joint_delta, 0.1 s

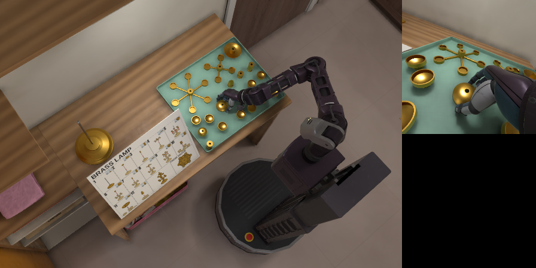R joints 68 40 -95 119 26 -58 103, 466 -5 16, -1 42 -91, 100 1 0, 33, tips 14 7 105, 13 69 106, 5 38 53, -8 34 48, -18 34 43. Torso joints 549. Base. Camera 56 584 1688, 21 -24 -95, -62 -78 6

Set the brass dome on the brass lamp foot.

R506502502506509494498485t500527495i502474494m500500499r500501499l500501499 B500500500
